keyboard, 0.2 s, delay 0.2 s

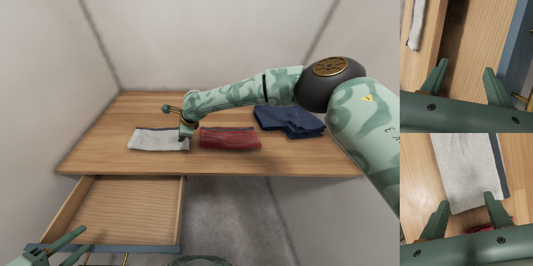R -82 418 406, -33 90 30, 0 -32 95, 54. L -339 488 46, 33 55 77, 1 81 -58, 54. Base. Head 0 46. Camera 1325, 0 72 70, 100 0 0

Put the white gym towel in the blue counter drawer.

R> a1 f5 k1 l1 L> d1 r5 w45 k5 e2 l1
